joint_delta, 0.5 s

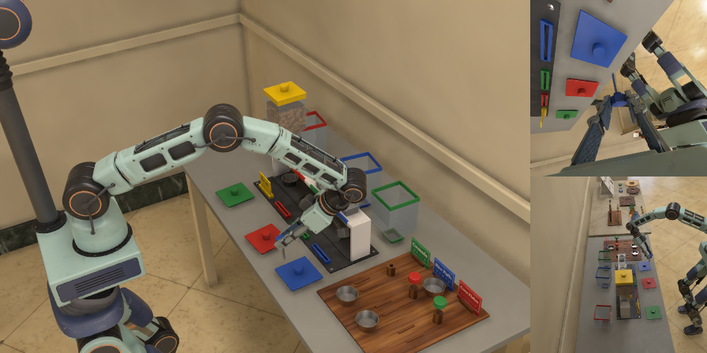R joints 19 64 -7 64 19 93 16, 482 -115 898, -49 46 -74, -71 -70 3, 29. Torso joints 391. Base. Camera -31 -1219 1945, 32 76 -57, 90 -44 -8

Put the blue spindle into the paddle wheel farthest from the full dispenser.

R408386458648450310545490 B500500500
